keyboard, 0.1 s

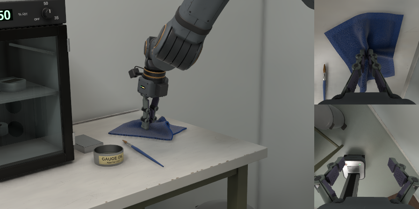R 663 324 1544, 0 100 0, 100 0 -10, 106. L -34 429 1487, -14 98 14, 72 0 70, 7. Camera 1213, 0 24 97, 100 2 0

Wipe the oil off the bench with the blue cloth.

L> a10 w2 x1
